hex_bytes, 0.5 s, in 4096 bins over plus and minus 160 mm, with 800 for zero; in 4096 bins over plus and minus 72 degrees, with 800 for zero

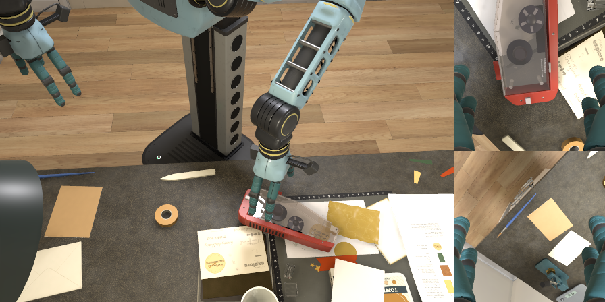R -361 517 559, 0 100 0, 75 0 -66, 112, tips 19 -66 131, 19 66 131, -19 66 131, -19 -66 131. L 101 714 414, 7 99 -12, -46 -8 -89, 112, tips 19 66 131, 19 -66 131, -19 -66 131, -19 66 131. Camera 829, 0 81 59, 100 0 0

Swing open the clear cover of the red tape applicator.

8008008008008008000008008008008008008008008008008008008008367F08C57FF80A7B5000800800800800800800800800800800800800
